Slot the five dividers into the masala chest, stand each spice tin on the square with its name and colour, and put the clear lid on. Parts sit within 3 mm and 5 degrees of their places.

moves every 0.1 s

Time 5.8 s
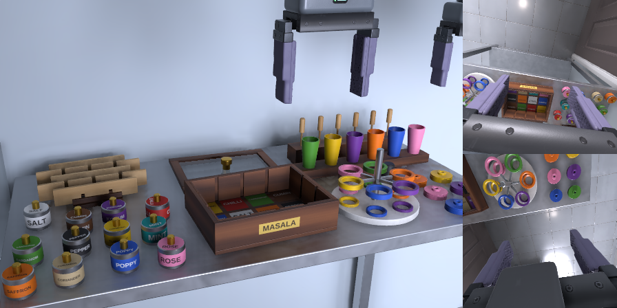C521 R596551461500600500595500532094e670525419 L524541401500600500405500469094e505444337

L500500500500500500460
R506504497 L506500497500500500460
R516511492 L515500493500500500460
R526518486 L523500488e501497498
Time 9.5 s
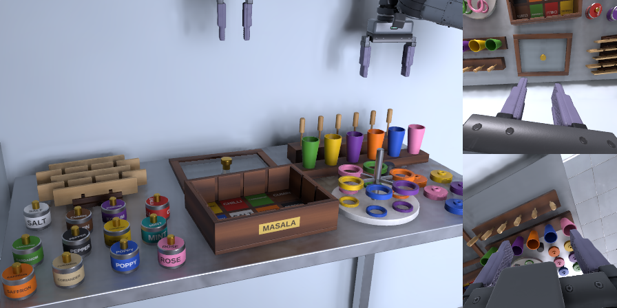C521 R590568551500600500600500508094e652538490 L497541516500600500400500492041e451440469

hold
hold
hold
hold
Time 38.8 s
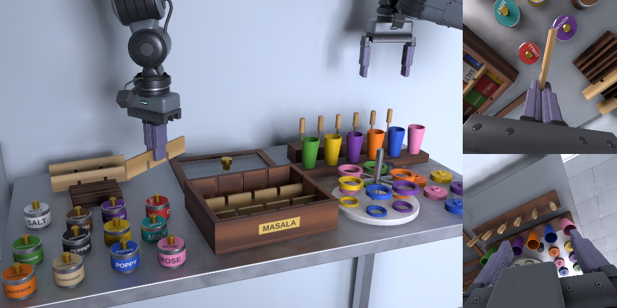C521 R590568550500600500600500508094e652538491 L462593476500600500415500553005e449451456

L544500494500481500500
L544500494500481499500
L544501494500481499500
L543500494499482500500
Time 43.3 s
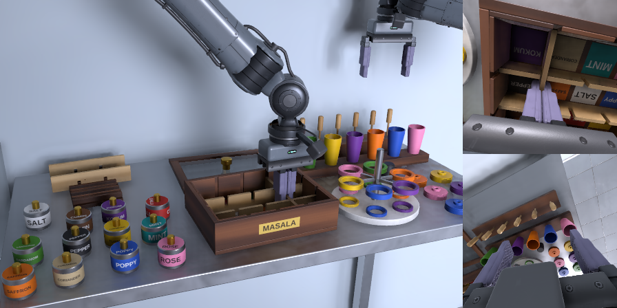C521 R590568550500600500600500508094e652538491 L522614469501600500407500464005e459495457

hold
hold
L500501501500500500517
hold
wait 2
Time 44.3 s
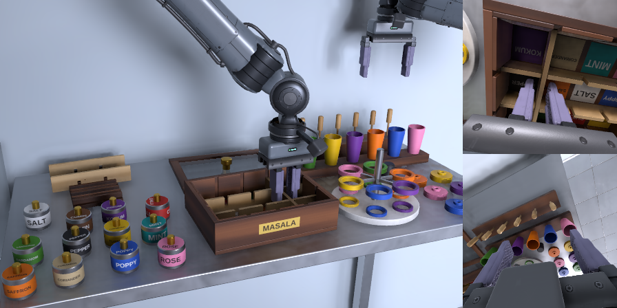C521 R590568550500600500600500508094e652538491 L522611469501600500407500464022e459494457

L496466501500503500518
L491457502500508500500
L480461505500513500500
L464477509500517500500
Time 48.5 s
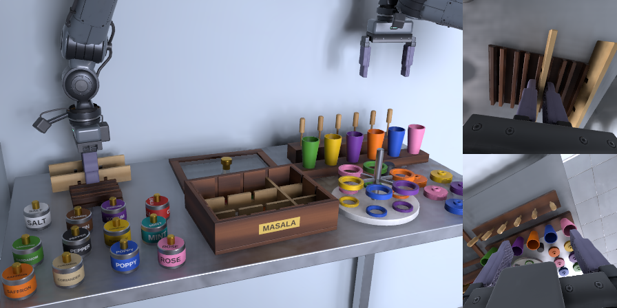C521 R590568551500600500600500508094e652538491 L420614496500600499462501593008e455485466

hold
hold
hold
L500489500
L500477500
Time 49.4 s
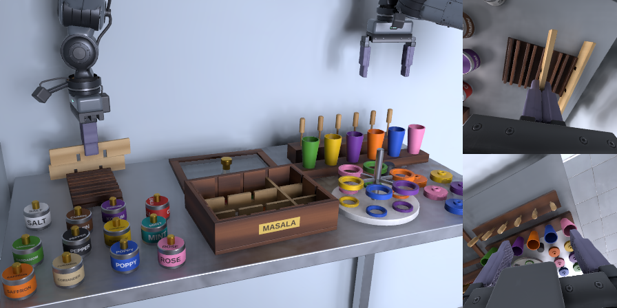C521 R590568551500600500600500508094e652538491 L421598496499600500454500589005e450466460

L535487487500482499500
L540496485500482500500
L541500484500481500500
L540500484500481500500
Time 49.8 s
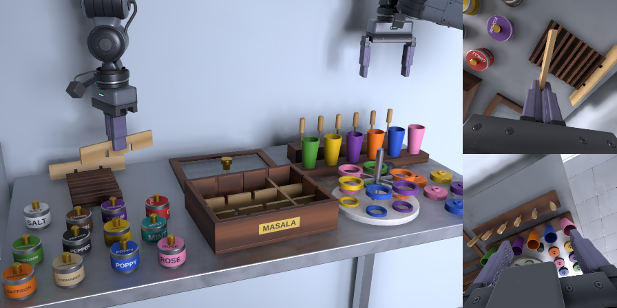C521 R590568550500600500600500508094e652538491 L437593490500600500432500573005e449456457

L540500484500481499500
L541500484500481499500
L541500485500481500500
L540500484500481500500
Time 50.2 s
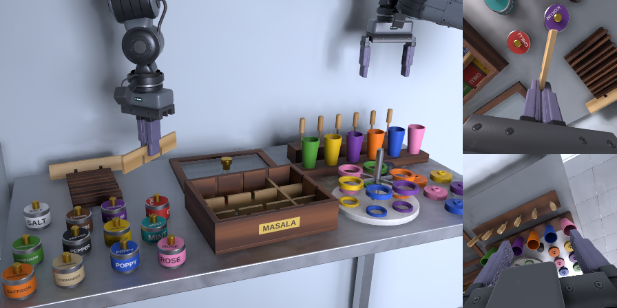C521 R590568550500600500600500508094e652538491 L455593483500600500413500550005e449453456

L540500484500482500500
L540500484500482500500
L541500485500481500500
L541500485500481499500
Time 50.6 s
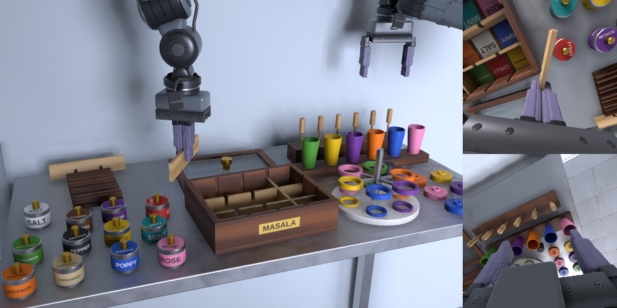C521 R590568551500600500600500508094e652538491 L473593477500600500403500523005e449454456

L541500485500482499500
L540500484500482500500
L540500484500481500500
L540501484500481500500
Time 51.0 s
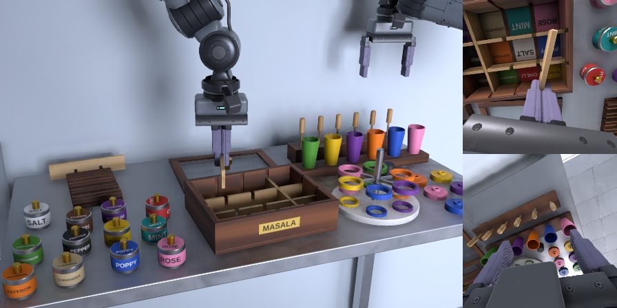C521 R590568551500600500600500508094e652538491 L494593469500600500400500491005e449460456

L538502485500481500500
L534504487500482500500
L522511492500488500500
L510516496500494500500
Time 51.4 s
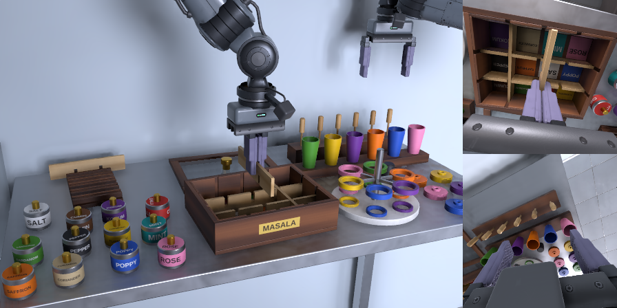C521 R590568550500600500600500508094e652538491 L508595464500600500406500466005e451471455

L503512499
hold
L499500500500500500500
hold
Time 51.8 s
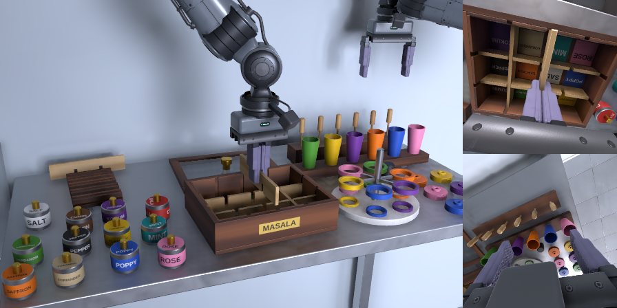C521 R590568551500600500600500508094e652538491 L509599464500600500407500464005e451474455

hold
hold
L501503499
L501506499
L500506500
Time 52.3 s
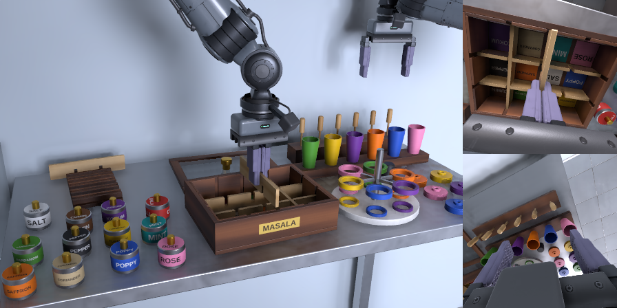C521 R590568550500600500600500508094e652538491 L509600463500600500407500464005e452475455

hold
L501502500
L502502501
L504501501
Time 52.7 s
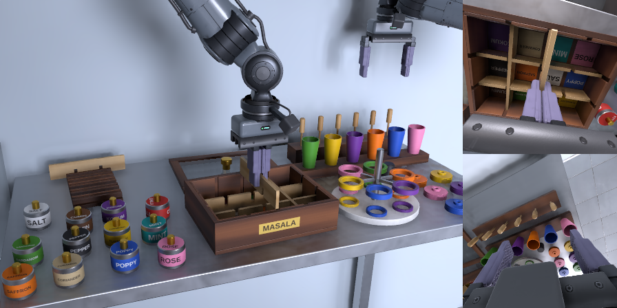C521 R590568551500600500600500508094e652538491 L509600463500600500407500464005e452476455

L505502502
L501502501
L499501501
L499501500
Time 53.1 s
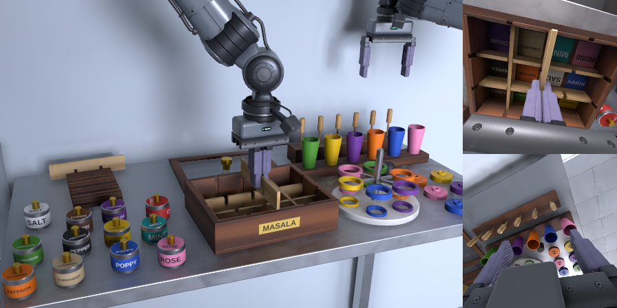C521 R590568550500600500600500508094e652538491 L509601464500600500407500464005e452476455

L500502499
L500503499
L500502500
hold
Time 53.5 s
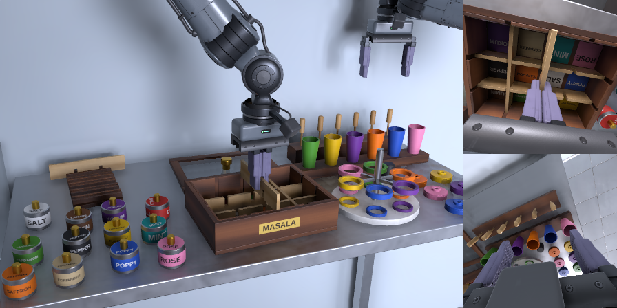C521 R590568551500600500600500508094e652538491 L509602463500600500407500464005e452477455

hold
L500507500
L500514500
L500518500
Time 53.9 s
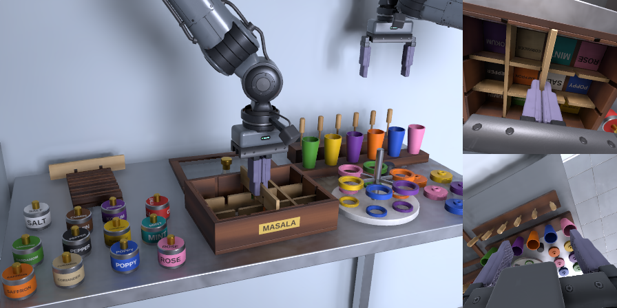C521 R590568551500600500600500508094e652538491 L509605463500600500407500464005e453479455

L500518500
L500517500e505514504
L500515500
L500510501
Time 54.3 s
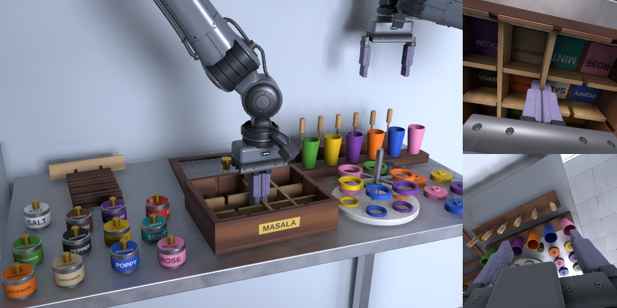C521 R590568551500600500600500508094e652538491 L509613464500600500407500464005e455485456

L500505499
L500502500
hold
hold
L500501500500500500517
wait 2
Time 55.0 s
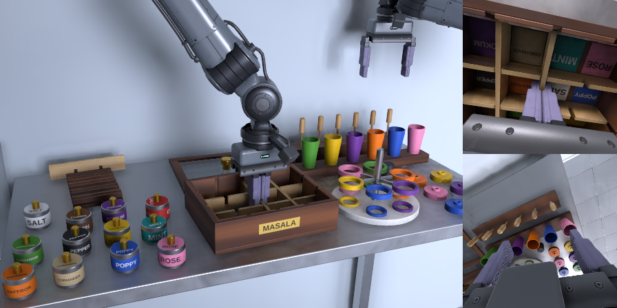C521 R590568551500600500600500508094e652538491 L509614463500600500407500464005e455486456

hold
hold
hold
L500492500
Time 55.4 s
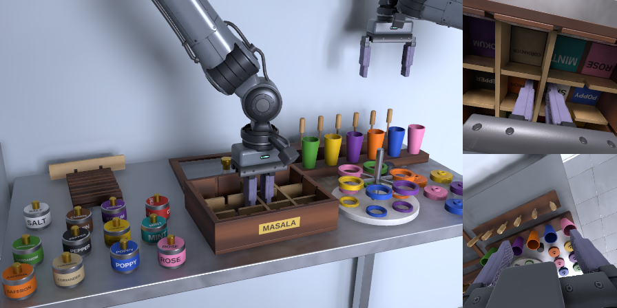C521 R590568550500600500600500508094e652538491 L509614463500600500407500464022e455486456

L500479500
L497466501500503500518
L492457503500508500500
L481461509500512500500
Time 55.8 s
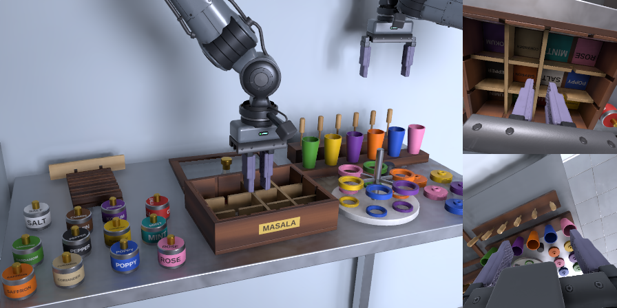C521 R590568551500600500600500508094e652538491 L508603464500600500405500467022e452474455

L466477516500516500500
L455490521500519500500
L452497522500519500500
L451499522500519500500
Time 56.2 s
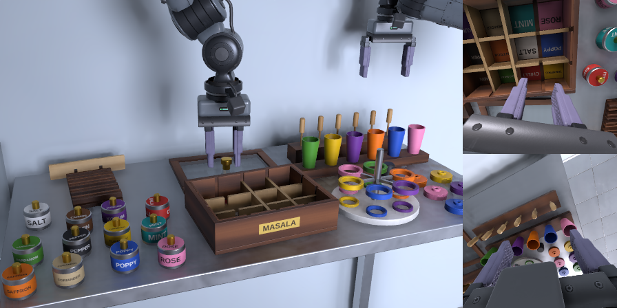C521 R590568551500600500600500508094e652538491 L492594471500600500400500492040e449460456

L452499521500519500500
L452499521500519500500
L452500522500518500500
L452500522500518500500
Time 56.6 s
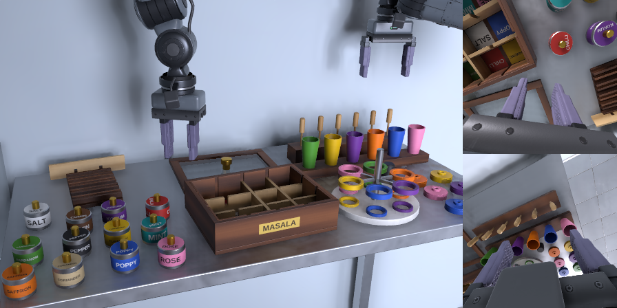C521 R590568550500600500600500508094e652538491 L471593480501600500402500521040e449455456

L452499522500519500500
L452499522500519501500
L452500522500519501500
L452500521500519500500
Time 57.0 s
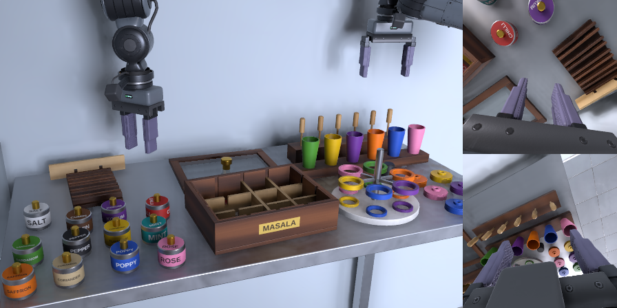C521 R590568551500600500600500508094e652538491 L449593489500600500412500548040e449456457

L452499522500519500500
L453499522500519500500
L453500522500518500500
L452500521500519501500
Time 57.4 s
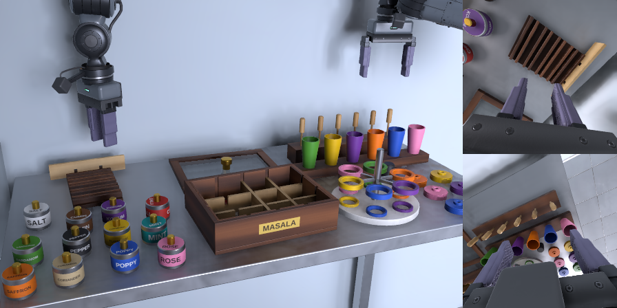C521 R590568550500600500600500508094e652538491 L428593499501600500430501571040e450465460

L452499521500519501500
L458499518500519501500
L468500515500519501500
L479500509500515501500
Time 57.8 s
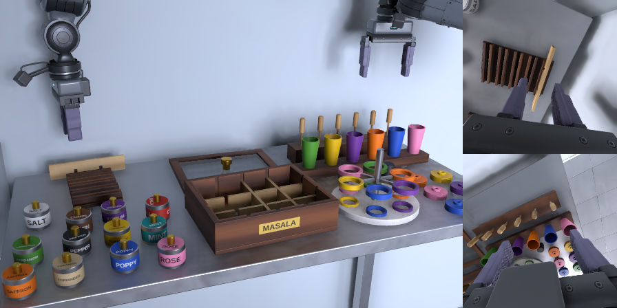C521 R590568551500600500600500508094e652538491 L408593508501600500456500590040e453478469

hold
hold
hold
L499500500500500500500
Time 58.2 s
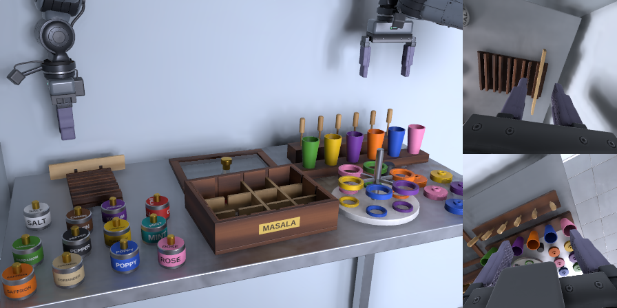C521 R590568550500600500600500508094e652538491 L405593509500600500462500592040e453479472

hold
hold
L507506503500500500486
L515514506
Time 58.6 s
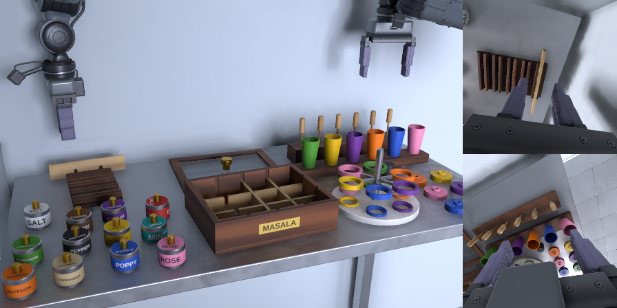C521 R590568550500600500600500508094e652538491 L406593509500600500462500593040e453480472

L519524508
L518531507
L512533504
L505532501
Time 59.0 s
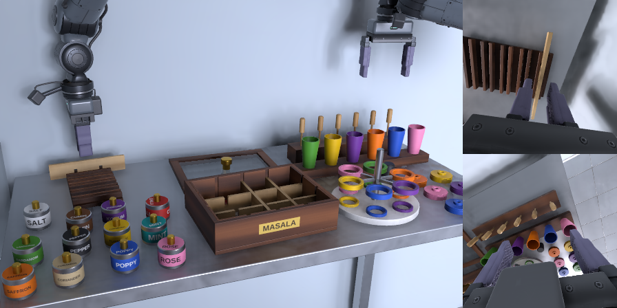C521 R590568551500600500600500508094e652538491 L413604512501600500462501593026e457488476

L501525501
L500517500
L499508500
hold
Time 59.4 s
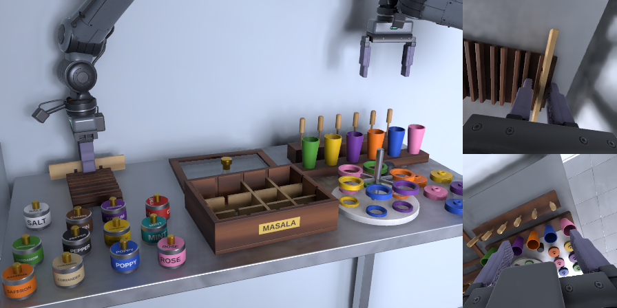C521 R590568551500600500600500508094e652538491 L414614512501600500462500593026e463496482

hold
L500500500500500501474
hold
L499501500500500500500
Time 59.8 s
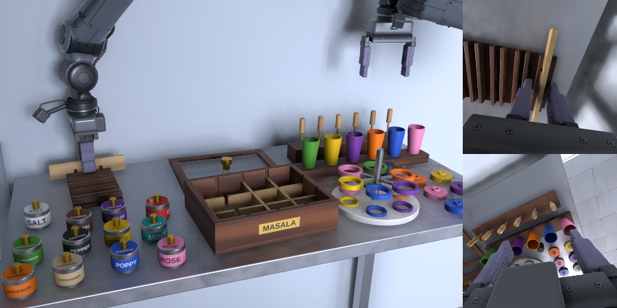C521 R590568550500600500600500508094e652538491 L414614512500600500462500593026e462496481

hold
hold
hold
hold
